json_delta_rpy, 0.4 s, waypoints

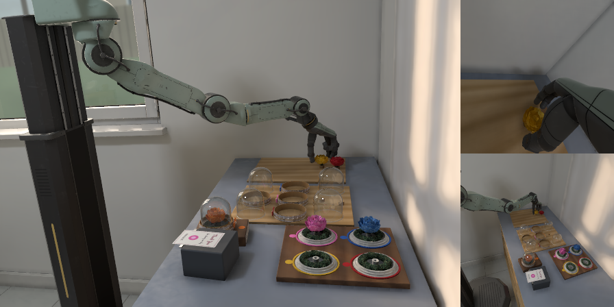R 743 467 58, 0 0 -100, 78 63 0, 72, tips 20 10 149, 31 101 150, 8 101 150, -13 49 80. Base. Camera 750 -1186 550, -22 94 -27, 97 21 -8

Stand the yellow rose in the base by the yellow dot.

{"arm": {"position": {"x": 0.0, "y": -0.1, "z": -0.1}, "grip": 0.52, "thumb": {"thumb_x": 0.1, "thumb_y": 6.4, "thumb_z": 0.0}, "index": {"index_x": 0.0, "index_y": -6.0, "index_z": 0.0}, "middle": {"middle_x": 0.0, "middle_y": -8.0, "middle_z": 0.1}, "ring": {"ring_x": 0.0, "ring_y": 0.0, "ring_z": 0.1}}, "base": {"forward": 0.1, "left": 0.0, "turn_left": 0.0}}
